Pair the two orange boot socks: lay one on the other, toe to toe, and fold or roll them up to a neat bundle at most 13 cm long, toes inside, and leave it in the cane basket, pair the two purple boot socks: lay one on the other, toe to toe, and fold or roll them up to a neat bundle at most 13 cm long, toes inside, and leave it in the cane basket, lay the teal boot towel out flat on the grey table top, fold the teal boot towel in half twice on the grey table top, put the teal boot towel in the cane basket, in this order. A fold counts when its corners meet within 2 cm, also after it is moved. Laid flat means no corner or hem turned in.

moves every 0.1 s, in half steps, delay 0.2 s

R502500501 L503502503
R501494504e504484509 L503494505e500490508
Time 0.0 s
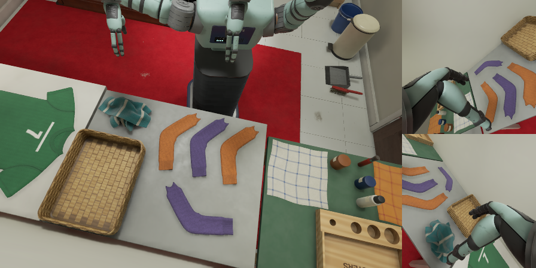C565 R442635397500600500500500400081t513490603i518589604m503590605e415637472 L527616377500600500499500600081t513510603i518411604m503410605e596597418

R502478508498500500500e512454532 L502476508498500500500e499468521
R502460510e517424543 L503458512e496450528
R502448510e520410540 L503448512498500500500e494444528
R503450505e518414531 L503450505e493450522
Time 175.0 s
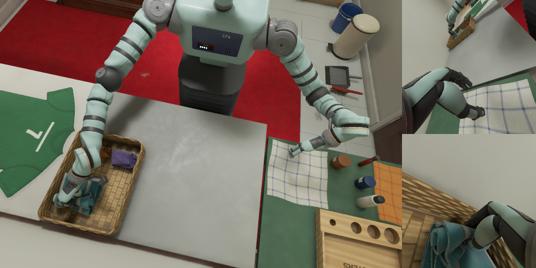C565 R401708274489593466433468433003t498525603i518537604m501544608e428662378 L605688324500600500595500532050t512492605i518430605m504429605e636686387

R499508494494500501500t515519496i499495497m502494495
R499502496496500501500t515502501i500515503m501510499
R498498500t514490502i500525502m502518498
R500498500t514487502m502516498
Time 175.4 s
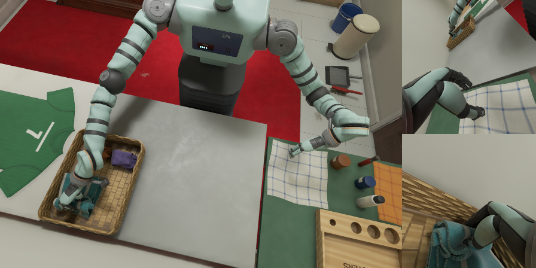C565 R400709273489592462434465434011t503525603i518546606m502551608e431663377 L605688324500600500595500532050t512492605i518430605m504429605e636686387

R500498500t510487500i499519497m502514496
R500498500t506491499i499508498m501507498
R500498500t504494499i500502499m500502499
R500498498i500498501m499499501
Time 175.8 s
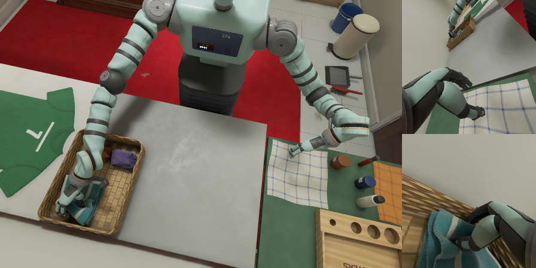C565 R400709272489592462434465434041t515513604i518566605m504566604e431662376 L605688324500600500595500532050t512492605i518430605m504429605e636686387

R499494496494500499500t499502501i500500501m499500501
R499488494487498499500t498513500i500495500m500498500
R499478494484496500500t498523497i500489498m500495499
R501466494484494502500t500525494i500486497m500493498
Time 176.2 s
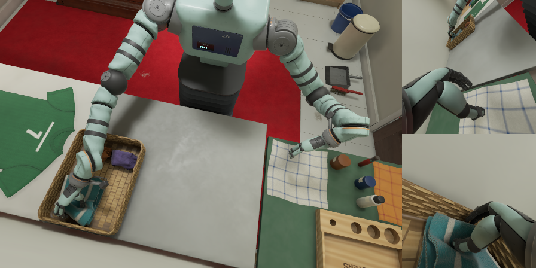C565 R400707270489590458434462435039t515514604i518565605m503566605e431662376 L605688324500600500595500532050t512492605i518430605m504429605e636686387

R500452500490492502500t498493501i500504501m500500501
R504444509499488504500m500503501e456478521
R511450528508482506500e442474534
R519460545514476509500i500503500e435474546
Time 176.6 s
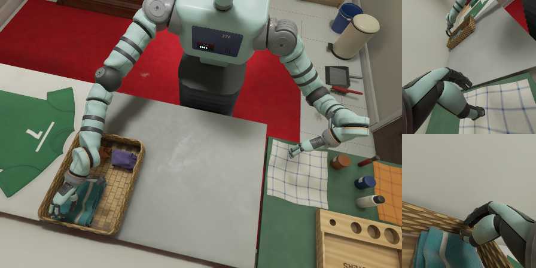C565 R400697270490587451439456434028t513522604i518561605m503563605e424660380 L605688324500600500595500532050t512492605i518430605m504429605e636686387

R524472556517474510500
R525484562517472510500
R526500568514472509500
R528516574511472510500
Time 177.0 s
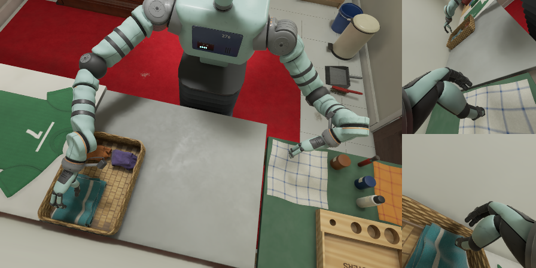C565 R405690281492591459456460420037t512515605i518564605m503565605e410655391 L605688324500600500595500532050t512492605i518430605m504429605e636686387

R526528576506474509500
R525532570504476507500
R520530559503480505500
R515524544503486505500
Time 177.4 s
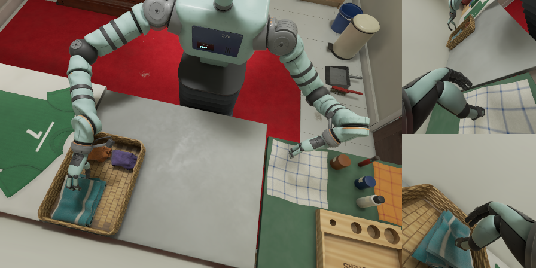C565 R412695298492592463477462410037t512514605i518564605m503565605e401655405 L605688324500600500595500532050t512492605i518430605m504429605e636686387

R508514525500492502500
hold
hold
hold
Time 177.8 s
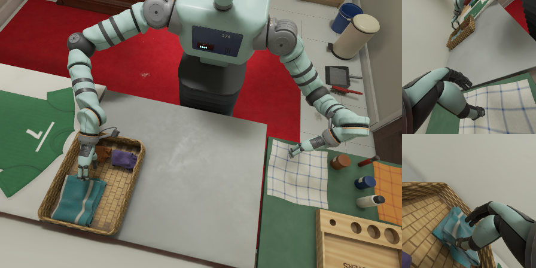C565 R413697302493592463482462409037t512514605i518564605m503565605e399655410 L605688324500600500595500532050t512492605i518430605m504429605e636686387

R501512496496500501500t500497500i500503500m500503500
R504526491492500502500e509520494
R503536487488500503500t500497500
R503540487488500503500
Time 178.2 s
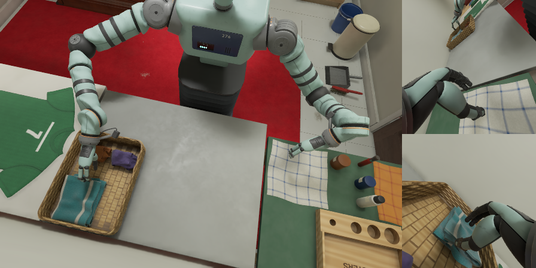C565 R414701300492591459483458411042t512512605i518567605m503567605e400657409 L605688324500600499595500532050t512492605i518430605m504429605e636686387

R502538489492500502500
R500532492496500501500
R501524496
R501518498
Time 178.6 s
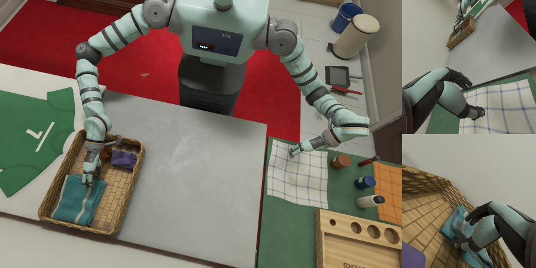C565 R414708298491589455483454413043t512511605i518567605m503568605e403665408 L605688324500600500595500532050t512492605i518430605m504429605e636686387

hold
hold
hold
hold
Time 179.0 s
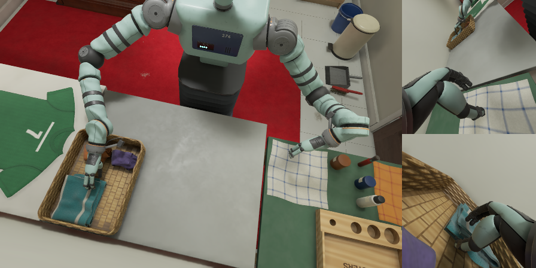C565 R414710297491589455483454413043t512511605i518567605m503568605e404667408 L605688324500600500595500532050t512492605i518430605m504429605e636686387

R498500499
R497498495498500499500
R498496490
R497496488
R497494486
R497494486
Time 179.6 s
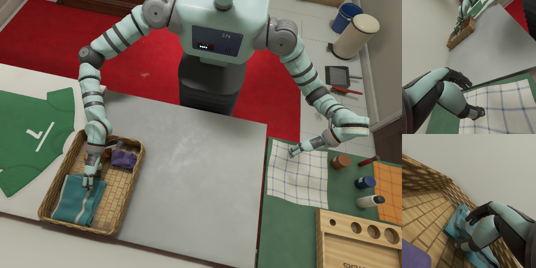C565 R413709295492588454483453413044t512511605i518567605m503568605e405666406 L605688324500600500595500532050t512492605i518430605m504429605e636686387

R497492486
R497494488
R498494490
R499496494
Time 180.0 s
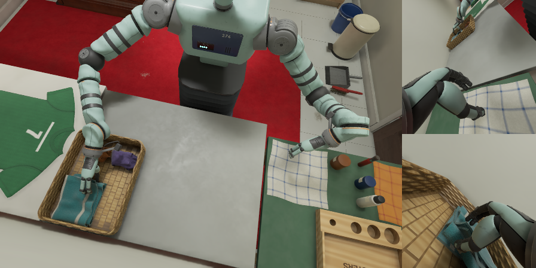C565 R413708292491588454483453413044t512511605i518567605m503568605e406665403 L605688324500600500595500532050t512492605i518430605m504429605e636686387

R500498498
hold
hold
hold
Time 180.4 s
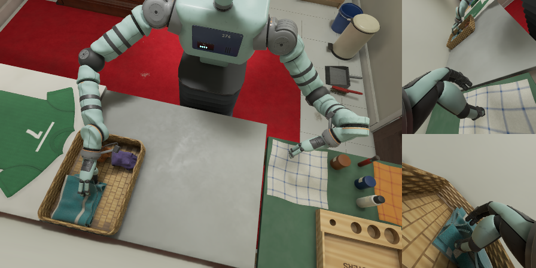C565 R412707291492588454483453413044t512511605i518567605m503568605e406664402 L605688324500600500595500532050t512492605i518430605m504429605e636686387

R501496504498502500500
R499492506
R497488505
R497484503500500502500
R498484499
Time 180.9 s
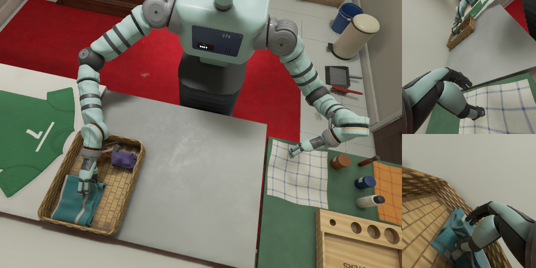C565 R412705291491588453482452414044t512511605i518567605m503568605e405664403 L605688324500600500595500532050t512492605i518430605m504429605e636686387

R494486493
R494492491
R497498495t500504500i500497500m500497500
Rt500506500i500495500m500495500
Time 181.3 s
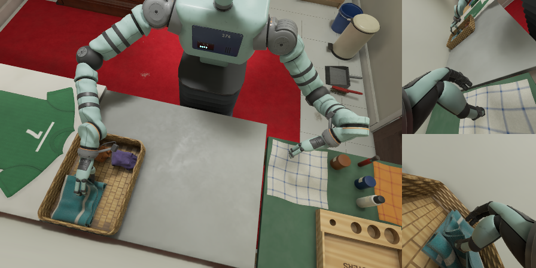C565 R411702290490588454483453414044t512511605i518567605m503568605e405662402 L605688324500600500595500532050t512492605i518430605m504429605e636686387

R501502504i500495500m500495500
R502504508t500505500i500495500m500495500
R502504508t500505500i500495500m500495500
R500504508i500495500m500495500
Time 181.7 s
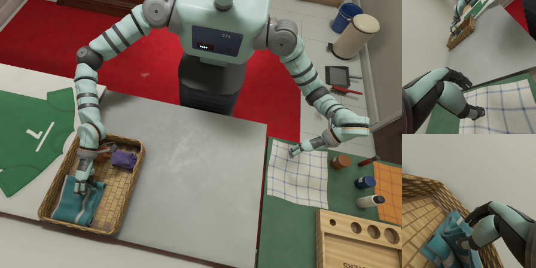C565 R411702290490588454483453414031t512517605i518561605m503561605e405662402 L605688324500600500595500532050t512492605i518430605m504429605e636686387

R500504508t500505500i500495500m500495500
R502504508t500505500i500495500m500495500
R502504508t500505500i500495500m500495500
R501504506t500505500i500494500m500495500
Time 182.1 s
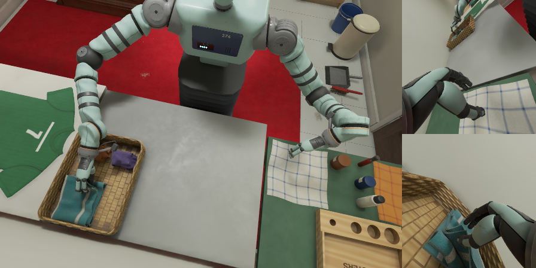C565 R411703291490588454483453414020t512523605i518555605m503555605e405663403 L605688324500600500595500532050t512492605i518430605m504429605e636686387

R501504506t500505500i500494500m500495500
R502504508t500506500i500494500m500495500
R500504508t500506500i500494500m500495500
R499504506t500506500i500494500m500494500
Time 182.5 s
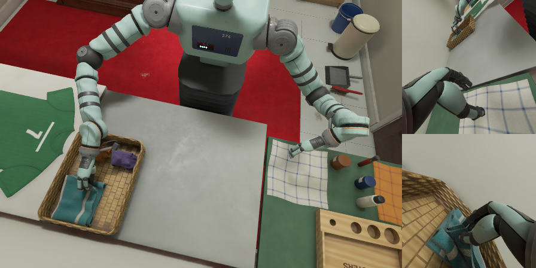C565 R412704292490588454483453414007t513529605i518548606m503549606e404663404 L605688324500600500595500532050t512492605i518430605m504429605e636686387

Rt500506499i500493499m500494499
Rt500507499i500492498m500494499
Rm500494500
Rt500504499i499497499m500494500
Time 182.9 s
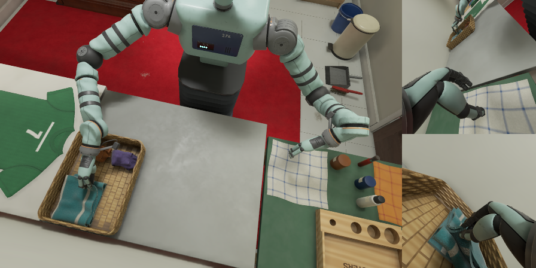C565 R412704293490588454483453414002t512530606i518544606m503545606e404663404 L605688324500600500595500532050t512492605i518430605m504429605e636686387

Rt500507498i499496499m500498499
Rt501513496i499493497m501496497
Rt502519494i499489496m501495496
Rt502521493i498488495m501494496
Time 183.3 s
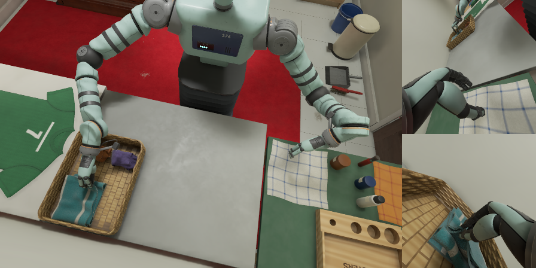C565 R412704293490588454483453414000t512530606i518542605m503543606e404663404 L605688324500600500595500532050t512492605i518430605m504429605e636686387

hold
hold
hold
R503500503
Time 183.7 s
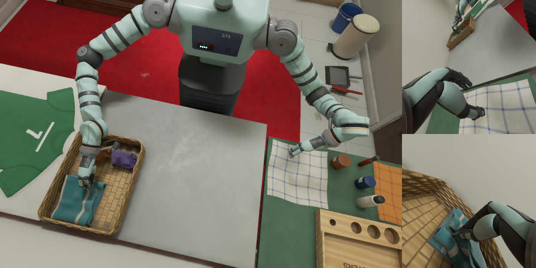C565 R412704293490588454483453414000t511531606i514543605m504543606e404663404 L605688324500600500595500532050t512492605i518430605m504429605e636686387

R507500504
R514500505
R522500507e498498499
R527498508e498498500
R525498508
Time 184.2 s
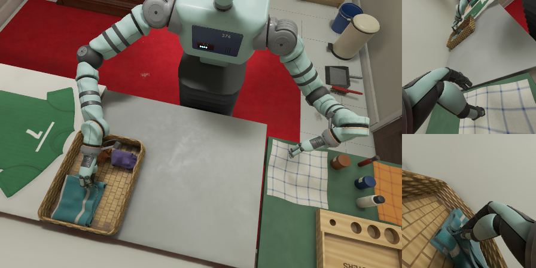C565 R414704293490588454483453414000t511531606i514543605m504543606e404664405 L605688324500600500595500532050t512492605i518430605m504429605e636686387

R518500508
R511502504
R502500501
hold
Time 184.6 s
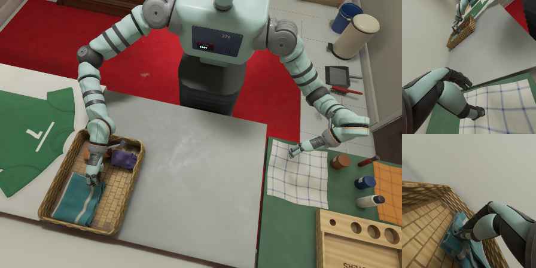C565 R418704295490588454483453414000t511531606i514543605m504543606e404665405 L605688324500600500595500532050t512492605i518430605m504429605e636686387

hold
hold
R500502502
R504508501
R508514500t503519493m500494497
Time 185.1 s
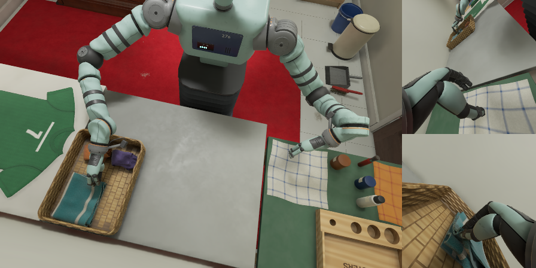C565 R419703295490588454483453414000t511531606i514543605m504543606e404665405 L605688324500600500595500532050t512492605i518430605m504429605e636686387

R504512501501500498500t503511496i503495498m500500499
R501506504505498497500t502496499i502508501m500512500
R501504506506498499500t502485499i502519500m501516500
R501504506506500499500t501483499i501519500m500514499
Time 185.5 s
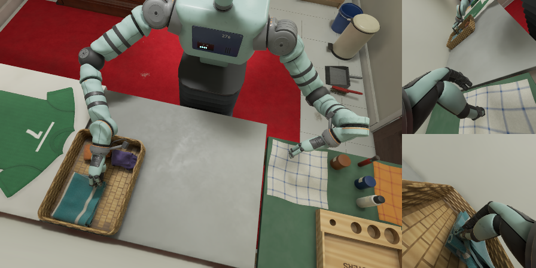C565 R420706295492589456483455412006t512529605i517547606m503549605e405665404 L605688324500600500595500532050t512492605i518430605m504429605e636686387

R501502506506500499500i501515499m500512500
R501502506506500499500t500494500i501506499m500507500
R499504506t500499500
R499504506504500499500m500501500
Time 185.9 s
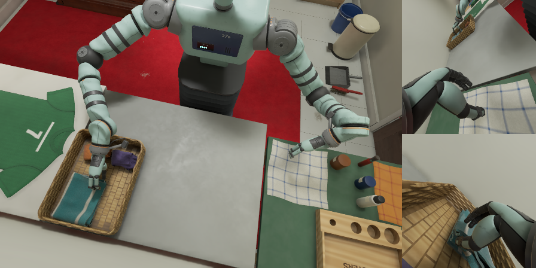C565 R420706296493591459482458411036t513515604i518564605m503563605e404663404 L605688324500600500595500532050t512492605i518430605m504429605e636686387

R502504508506500499500
R502502508506500499500
R501502506506500499500
R501502506
